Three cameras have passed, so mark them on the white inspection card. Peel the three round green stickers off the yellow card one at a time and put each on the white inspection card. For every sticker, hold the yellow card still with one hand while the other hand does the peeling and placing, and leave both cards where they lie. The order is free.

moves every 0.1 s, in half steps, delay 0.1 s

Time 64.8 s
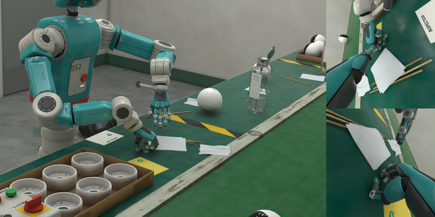C518 R500657623501600504598498522010t511517572i511545573m504528549r494526543l486527538e429625612 L507641651503599515494485599019t536431549i518406564m503399568r488405564l474418556e506602717

R498502503
Rt500499500
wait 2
Rt501505501i500496501l500499501
R497500500499502502500
Ri500496501
R499500502500500500500i500495500
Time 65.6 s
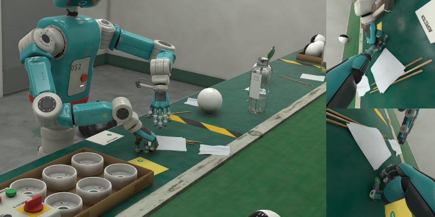C518 R500657623501600504598498521007t511519572i511543573m504528549r494526543l486526539e429625612 L507641651503599515494485599019t536431549i518406564m503399568r488405564l474418556e506602717

Ri501495500
R497502500t500498499i500498499
Rt500502498i501496498m500500499r500500499l500500499
Rt500503498m500500498r500500498l501500498
R494500501t501505498i501495498
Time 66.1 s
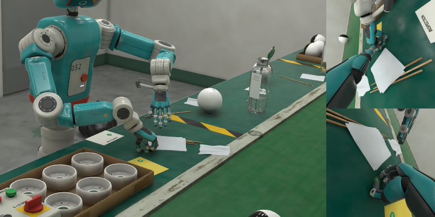C518 R500657623501600504598498521005t511520572i512541573m504528548r494526543l486526539e430625612 L507641651503599515494485599019t536431549i518406564m503399568r488405564l474418556e506602717

Rm500500498r500500498
Rm500500498r500500498l500500498
Rm500500498
Rm500500498r500500498
R497496500
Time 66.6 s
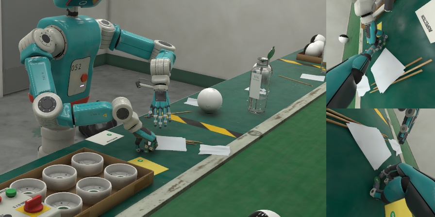C518 R500657623501600504598498521005t512520572i512541573m504529545r494526540l486526536e429625612 L507641651503599515494485599019t536431549i518406564m503399568r488405564l474418556e506602717

R497488500
R499484502t500504499i501496499m500501499r500501499l500501500
R499484502t500503499i500497499m500501500r500501500
R499488502
R497492500m500500501
